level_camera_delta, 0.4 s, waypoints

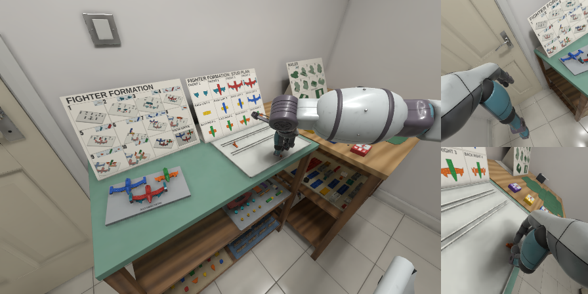R 254 427 550, 0 100 0, 70 0 71, 0, tips 24 44 133, 27 72 136, 9 54 93. L -489 205 24, 0 100 0, 55 0 -83, 119, tips 22 14 152, 30 -130 154, 6 -130 154. Base. Head -34 36. Camera 448, 0 58 81, 100 0 0

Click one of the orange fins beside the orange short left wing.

R498513501500500500500t500500500i500501500m500500500 L500500500 B500500500 E501500
